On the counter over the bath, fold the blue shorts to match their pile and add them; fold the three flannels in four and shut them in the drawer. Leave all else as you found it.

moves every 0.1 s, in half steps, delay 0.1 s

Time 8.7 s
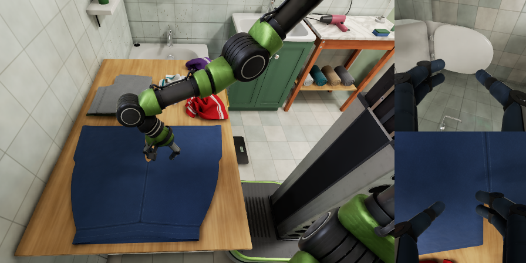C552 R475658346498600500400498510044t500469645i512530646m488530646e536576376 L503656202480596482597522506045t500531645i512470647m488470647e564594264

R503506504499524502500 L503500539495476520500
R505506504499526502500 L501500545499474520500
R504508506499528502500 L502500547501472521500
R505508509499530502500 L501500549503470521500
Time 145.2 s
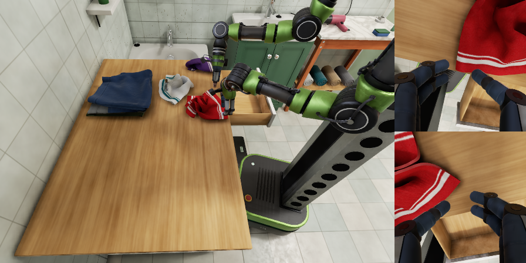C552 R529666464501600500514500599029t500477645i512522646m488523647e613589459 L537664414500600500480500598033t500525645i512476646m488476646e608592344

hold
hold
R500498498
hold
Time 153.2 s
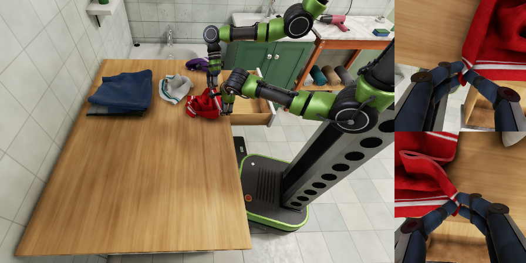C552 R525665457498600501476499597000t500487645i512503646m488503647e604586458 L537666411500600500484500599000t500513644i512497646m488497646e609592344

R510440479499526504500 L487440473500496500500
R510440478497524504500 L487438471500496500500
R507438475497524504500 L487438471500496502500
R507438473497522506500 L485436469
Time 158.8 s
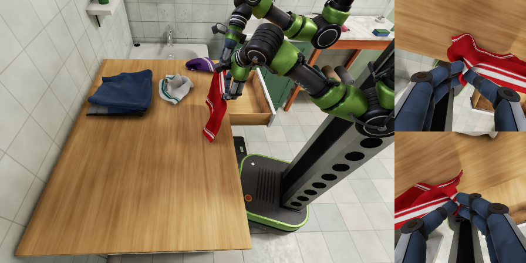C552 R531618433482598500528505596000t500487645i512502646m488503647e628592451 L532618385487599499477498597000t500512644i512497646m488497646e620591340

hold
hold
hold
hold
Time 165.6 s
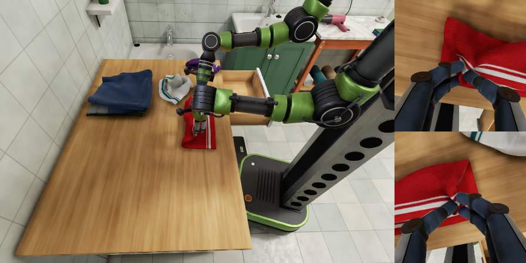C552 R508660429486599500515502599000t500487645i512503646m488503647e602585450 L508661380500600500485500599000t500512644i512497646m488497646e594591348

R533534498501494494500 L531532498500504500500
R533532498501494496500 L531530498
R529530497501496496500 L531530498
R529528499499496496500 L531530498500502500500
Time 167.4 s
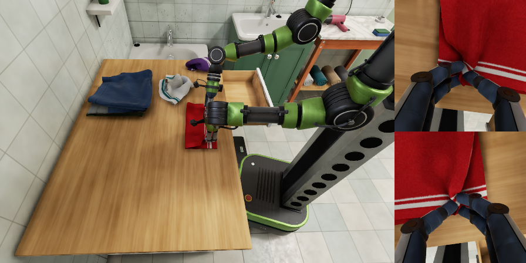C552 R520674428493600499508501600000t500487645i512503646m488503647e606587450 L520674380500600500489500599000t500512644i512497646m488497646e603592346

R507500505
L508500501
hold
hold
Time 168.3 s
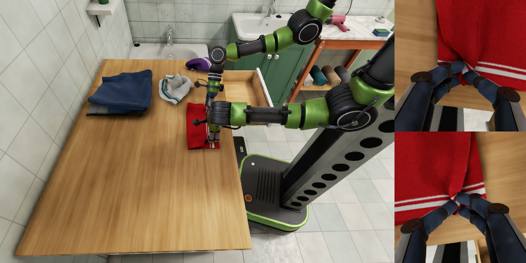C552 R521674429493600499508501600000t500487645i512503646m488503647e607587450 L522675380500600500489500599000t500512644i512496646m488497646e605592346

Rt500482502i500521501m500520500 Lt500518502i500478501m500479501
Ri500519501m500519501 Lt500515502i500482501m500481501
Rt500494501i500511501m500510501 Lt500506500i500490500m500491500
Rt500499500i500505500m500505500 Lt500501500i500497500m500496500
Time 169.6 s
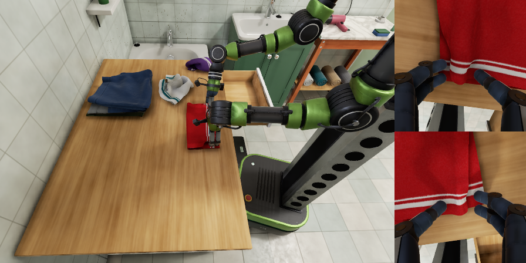C552 R521673429493600499508501600040t500471646i512528647m488528646e608587450 L522673379500600500489500599040t500529645i512472646m488472647e605592346

R500470508 L503470486
R502464509 L503464482
R502460509 L503460482
R502458509 L504458480
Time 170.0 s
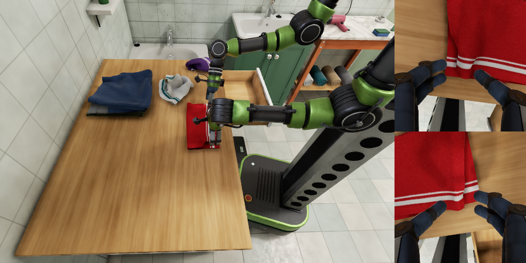C552 R521668431493600499508501600040t500471646i512528647m488528646e609588450 L522668377500600500489500599040t500529645i512472646m488472647e607592345

R500464508 L503464482
R503470507 L503470486
R501482504 L501482492
hold
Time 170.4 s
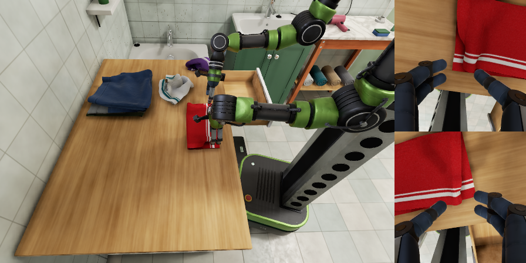C552 R521662432493600499508501600040t500471646i512528647m488528646e611588451 L522662374500600500489500599040t500529645i512472646m488472647e609592345

hold
hold
R499498494t500503500i500498500m500498500 L501498496t500498500i500501500m500502500
R497498485502498500500t500506498i500495499m500496499 L498496491t500490498i500507499m500507499
R495500475502496498500t500502500i500498500m500499500 L495496485t500497500i500502500m500502500
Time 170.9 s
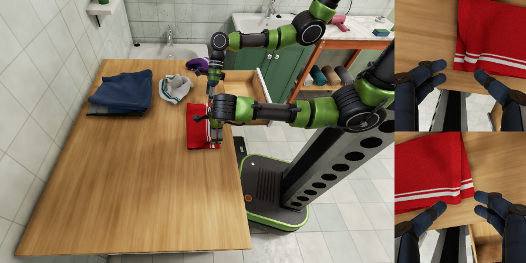C552 R521661432493600499508501600039t500472646i512528647m488528646e611588451 L522662374500600500489500599039t500529645i512472646m488472647e609592345

R492500468t500499500i500501500 L491494482t500490497i500508498m500508498
R489502463501494496500 L490494478500502500500t500502501i500500501m500500501
R487502459501494496500i500501500 L487492473
R488502455501494496500 L485492471m500498501
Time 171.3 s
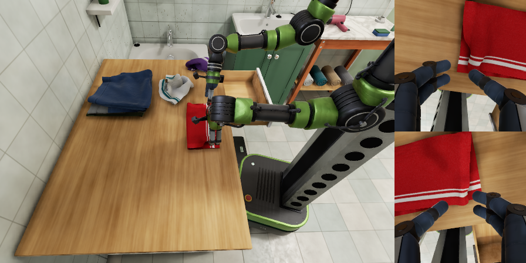C552 R519661427494600500506500600036t500473645i512526646m488526646e608587449 L521661371500600500489500599025t500521644i512478646m488479646e608592345

R486504453503494496500 L484490468500502502500i500499500m500499500
R487506451503492496500 L484490466
R484508452503492496500 L484490465500504500500
R486510453501492496500 L485490463
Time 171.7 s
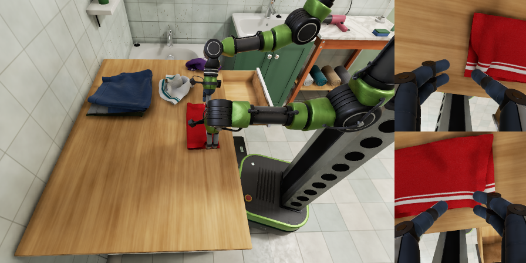C552 R516662419497600502502498600037t500473645i512527646m488526646e602585447 L518660365500600500490500600032t500525646i512476647m488476647e605592345

R486510455501492496500 L483490462498504500500
R487512459501494496500 L482490464
R491516464501494496500 L484490466
R494522468 L484490468500502500500
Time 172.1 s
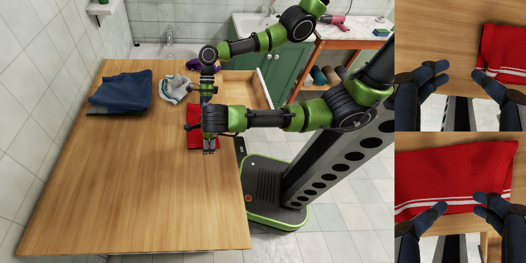C552 R514665411499600503497497600037t500473645i512527646m488526646e595581443 L514658359500600500492500600032t500525646i512476647m488476647e602592345

R493526472 L487490471
R494530477 L488492475
R495530481 L490494478500502500500
R496524487 L491494482
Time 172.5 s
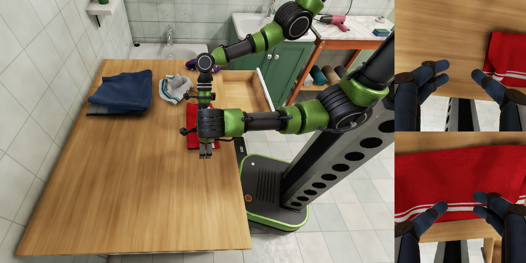C552 R512669406501600503495497600037t500473645i512527646m488526646e588577440 L511657354500600500493500600032t500525646i512476647m488476647e598592344

R498518489 L494494487
R501512494 L498496491
R502504498
hold
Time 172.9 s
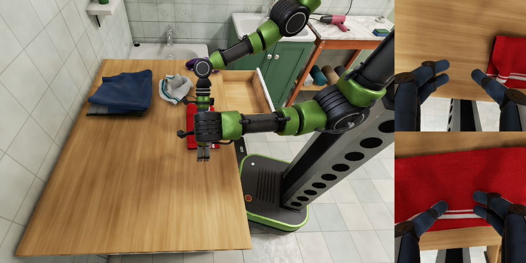C552 R511673404500600503496497600037t500473645i512527646m488526646e583574438 L510656351500600500494500600032t500525646i512476647m488476647e596592344

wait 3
R504498503 L504498503
L503498505
hold
R504498503
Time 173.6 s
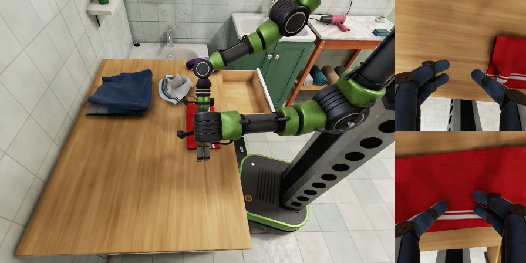C552 R511673404500600503495497600037t500473645i512527646m488526646e583574438 L510656351500600500494500600032t500525646i512476647m488476647e596592344

hold
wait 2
R504500501
R504502501
R504504501
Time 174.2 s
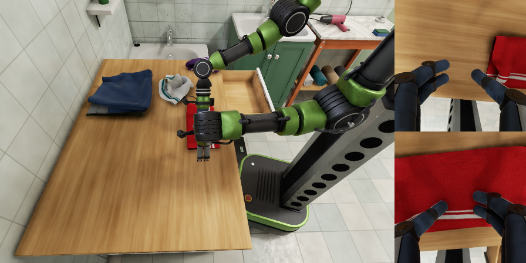C552 R511673404500600503495497600037t500473645i512527646m488526646e583574438 L510656351500600500494500600032t500525646i512476647m488476647e596592344

R502504502
R502502502
R502502502
R504502501
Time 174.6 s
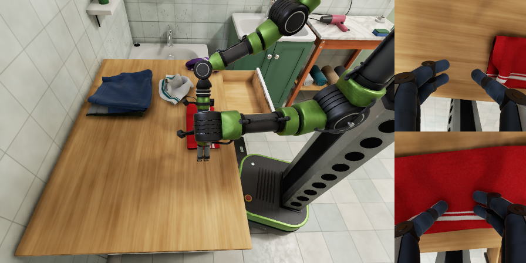C552 R511674404500600503495497600037t500473645i512527646m488526646e582573438 L510656351500600500494500600032t500525646i512476647m488476647e596592344

R502502500
R504502501
R504504503
R504504503
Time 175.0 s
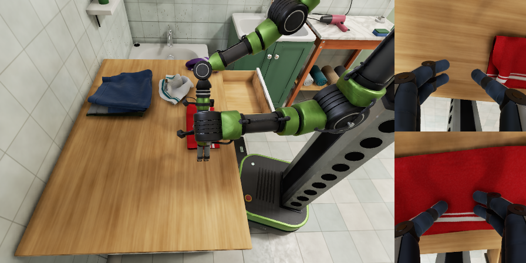C552 R511675404500600503495497600037t500473645i512527646m488526646e581572437 L510656351500600500494500600032t500525646i512476647m488476647e596592344

hold
hold
hold
Rt500504500i500496500m500496500
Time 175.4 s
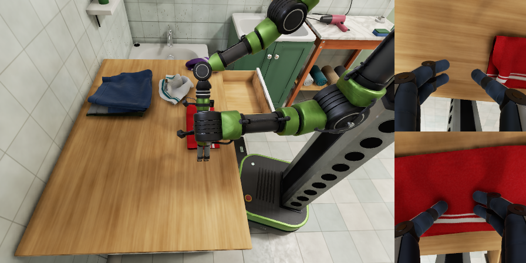C552 R511676404500600503495497600037t500473645i512526646m488526646e580571437 L510656351500600500494500600032t500525646i512476647m488476647e596592344

R504500501
Rt500505500i500495500m500495500
Rt500505500i500495500m500495500
Rt500505500
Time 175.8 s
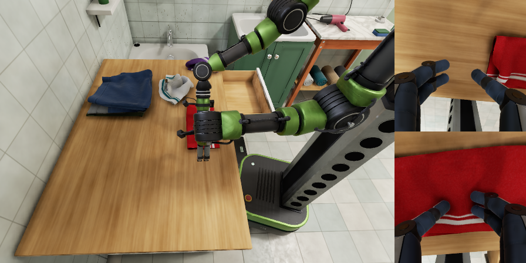C552 R511676404500600503495497600029t500477645i512523646m488523646e580571437 L510656351500600500494500600032t500525646i512476647m488476647e596592344

R504500503t500505500i500495500m500495500
Rt500505500i500495500m500495500
Rt500505500i500495500m500495500
R502500500t500505500i500495500m500495500
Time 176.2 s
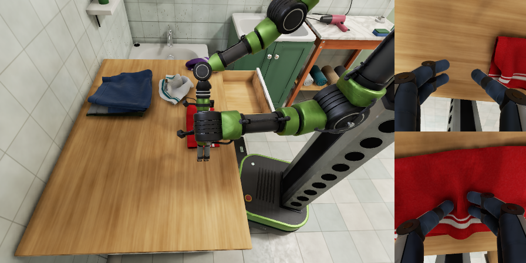C552 R511676404500600503495497600018t500482645i512518647m488518647e580571437 L510656351500600500494500600032t500525646i512476647m488476647e596592344

Rt500505500i500495500m500495500
R504500501t500505500i500495500m500495500
Rt500505500i500495500m500495500 L502498500
Rt500506500i500494500m500494500
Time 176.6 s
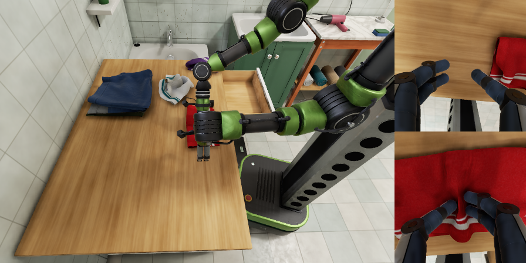C552 R511676404500600503495497600010t500487646i512514647m488514647e579570437 L510656351500600500494500600032t500525646i512476647m488476647e596592344

Rt500504499i500493499m500493499
Rt500501499i500492499m500492499
Ri500492499m500496499
Rt500508497i500494497m500493497
Rt500518493i500488494m500487494
Rt500525488i500482491m500481491
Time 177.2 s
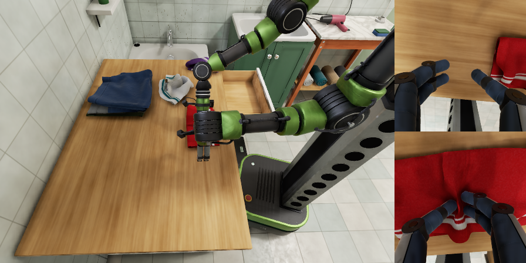C552 R511676404500600503496497600006t500487646i512510648m488511648e580571437 L510656351500600500494500600032t500525646i512476647m488476647e596592344

Rt500525486i500481490m500480490
Rt500524487
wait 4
R504494503
R506492503
R506488503
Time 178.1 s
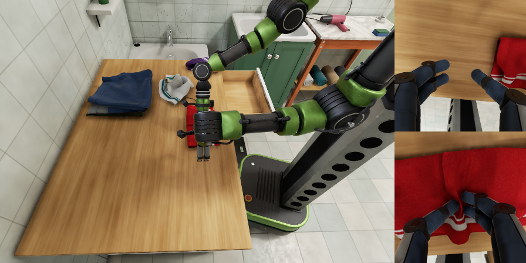C552 R511676404500600503495497600004t500490645i512510647m488511647e580571437 L510656351500600500494500600032t500525646i512476647m488476647e596592344

R506484501
R504480501
R502476500
R502472500
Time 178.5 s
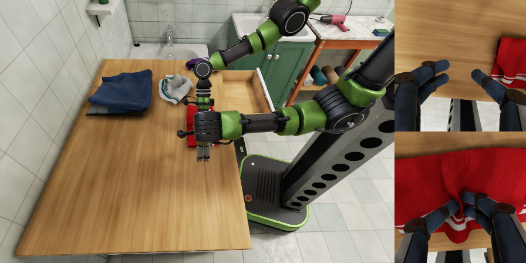C552 R511674404500600503496497600004t500490645i512510647m488511647e583574438 L510656351500600500494500600032t500525646i512476647m488476647e596592344

R502470502
R502468500
R504468503
R504468503
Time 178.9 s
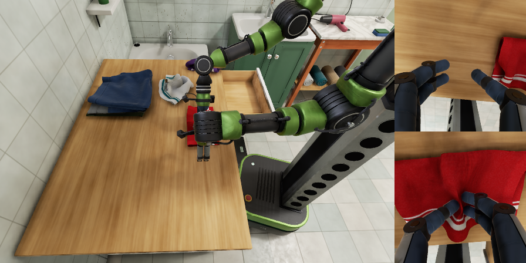C552 R511669404500600503496497600004t500490645i512510647m488511647e587576439 L510656351500600500494500600032t500525646i512476647m488476647e596592344

R504466503
R504468501
R502470500
R502478500
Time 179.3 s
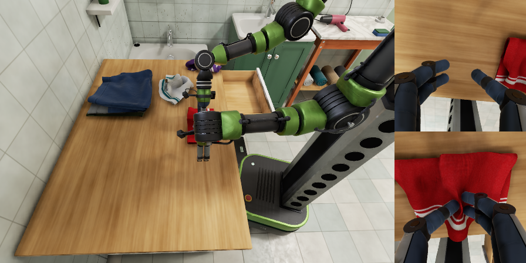C552 R511664404500600503496497600004t500490645i512510647m488511647e590578440 L510656351500600500494500600032t500525646i512476647m488476647e596592344

hold
hold
hold
R504490503
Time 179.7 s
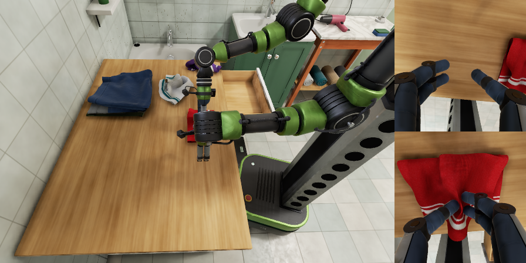C552 R511661404500600503496497600004t500490645i512510647m488511647e591579440 L510656351500600500494500600032t500525646i512476647m488476647e596592344

R504482503
R504472503
R504466503
R504460503
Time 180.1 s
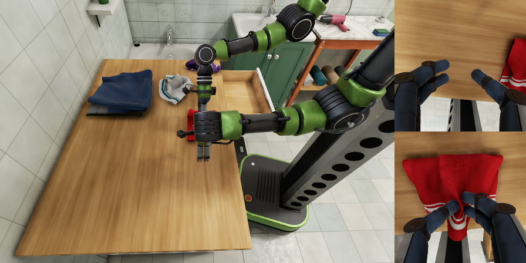C552 R512658404500600503495497600004t500490645i512510647m488511647e592580440 L510656351500600500494500600032t500525646i512476647m488476647e596592344

R504456503
R506454503
R506452501
R506452501
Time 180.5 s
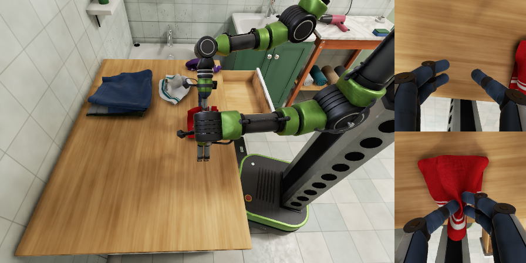C552 R512651404500600503495497600004t500490645i512510647m488511647e594581441 L510656351500600500494500600032t500525646i512476647m488476647e596592344

R504450501
R504452503
R506454503
R506458503
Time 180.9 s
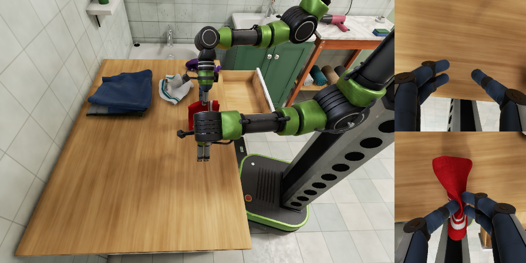C552 R512643405500600503495497600004t500490645i512510647m488511647e596582441 L510656351500600500494500600032t500525646i512476647m488476647e596592344

R506460503
R504466503
R504470503
hold
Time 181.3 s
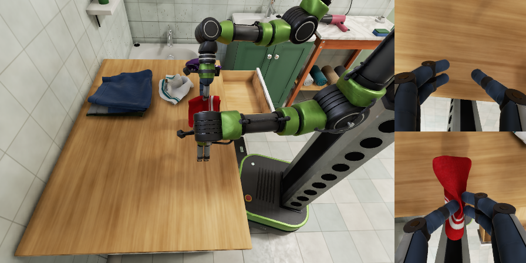C552 R513637405500600503496497600004t500490645i512510647m488511647e596582441 L510656351500600500494500600032t500525646i512476647m488476647e596592344

hold
hold
hold
hold
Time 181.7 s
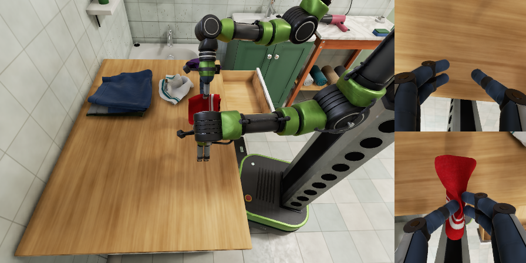C552 R513635405500600503495497600004t500490645i512510647m488511647e596582441 L510656351500600500494500600032t500525646i512476647m488476647e596592344

hold
hold
hold
hold
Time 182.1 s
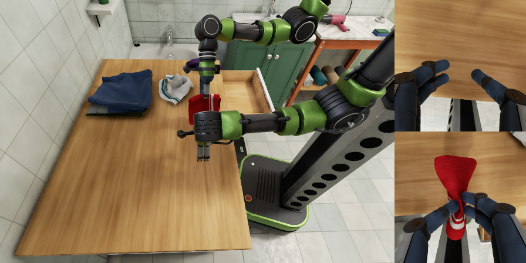C552 R513635405500600503495497600004t500490645i512510647m488511647e596582441 L510656351500600500494500600032t500525646i512476647m488476647e596592344

hold
hold
hold
hold
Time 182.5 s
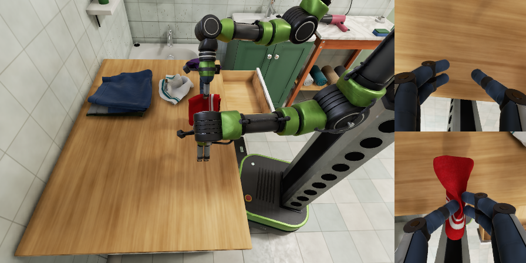C552 R513635405500600503495497600004t500490645i512510647m488511647e596582441 L510656351500600500494500600032t500525646i512476647m488476647e596592344

hold
hold
hold
hold
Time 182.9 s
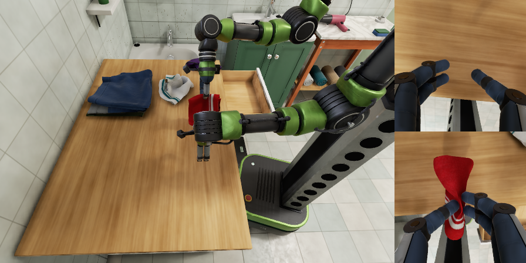C552 R513635405500600503495497600004t500490645i512510647m488511647e596582441 L510656351500600500494500600032t500525646i512476647m488476647e596592344

hold
R507496505
R515496509502500500500
R522496514
